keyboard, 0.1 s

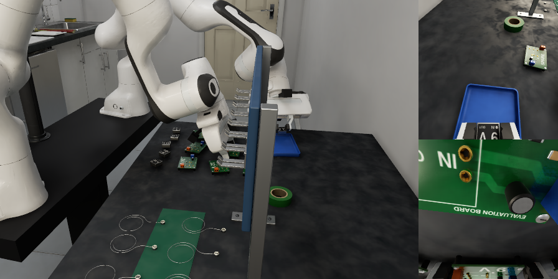R 63 459 919, 38 92 -9, 23 0 97, 75. L 230 404 967, 6 67 -74, -100 0 -8, 25. Camera 1274, 0 42 91, 100 -1 0

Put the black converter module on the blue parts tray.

R> a1 r4 L> f3 x25
